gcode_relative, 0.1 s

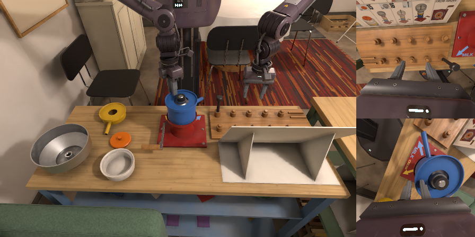R 394 -77 184, 6 4 -100, 86 51 7, 22. L 412 260 160, 0 0 -100, -19 -98 0, 55. Base. Camera 1072 -38 691, -71 -2 -70, 1 100 -4

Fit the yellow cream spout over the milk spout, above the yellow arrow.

T1 G91 G1 X-0.7 Y-6.9 Z9.0 A0.0 B0.0 C-1.0 S21.9
T2 G91 G1 X0.2 Y0.4 Z-0.2
